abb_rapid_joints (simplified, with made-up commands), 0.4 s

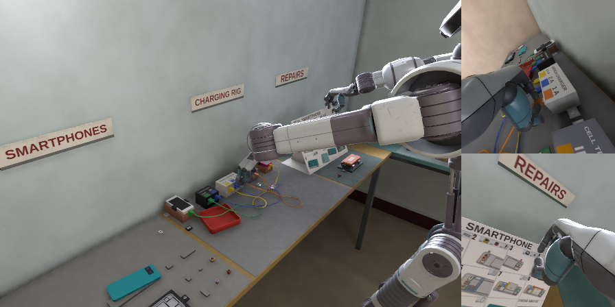R joints 114 72 -123 109 34 -42 79, 719 -445 283, 26 0 -96, 95 -17 26, 4, tips 24 41 133, 27 76 136, 9 54 93. L joints 75 22 -94 69 53 -110 155, 713 202 41, 1 12 -99, 24 -96 -12, 3, tips 23 -41 133, 27 -73 136, 9 -56 79. Torso joints 558. Base. Camera -235 1059 825, 70 -57 -44, -63 -78 0
T_ROB_R: MoveAbsJ [114.2,72.1,-123.2,108.6,33.9,-41.6,79.0], v10, fine, tool0;
T_ROB_R: g_MoveTo 3.9;
T_ROB_R: Set_thumb [24.3,40.5,133.2];
T_ROB_R: Set_index [26.5,75.8,135.6];
T_ROB_R: Set_middle [8.8,53.8,92.9];
T_ROB_L: MoveAbsJ [75.5,21.9,-93.5,69.1,52.8,-110.1,155.1], v10, fine, tool0;
T_ROB_L: g_MoveTo 2.6;
T_ROB_L: Set_thumb [23.4,-41.4,133.1];
T_ROB_L: Set_index [26.6,-73.0,136.3];
T_ROB_L: Set_middle [8.7,-55.8,78.9];
Set_torso [557.8];
Set_base [0.0,0.0,0.0];

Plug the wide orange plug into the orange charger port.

T_ROB_R: MoveAbsJ [114.1,71.9,-123.2,108.4,34.0,-41.5,79.0], v10, fine, tool0;
T_ROB_R: g_MoveTo 4.0;
T_ROB_R: Set_thumb [24.4,40.3,133.6];
T_ROB_R: Set_index [26.6,75.6,135.6];
T_ROB_R: Set_middle [8.8,53.9,93.1];
T_ROB_L: MoveAbsJ [75.6,20.9,-93.4,66.5,52.5,-109.3,153.4], v30, fine, tool0;
T_ROB_L: g_MoveTo 0.0;
T_ROB_L: Set_thumb [25.3,-51.8,128.8];
T_ROB_L: Set_index [28.8,-61.9,130.7];
T_ROB_L: Set_middle [8.7,-55.9,79.0];
Set_base [-0.1,0.0,0.0];
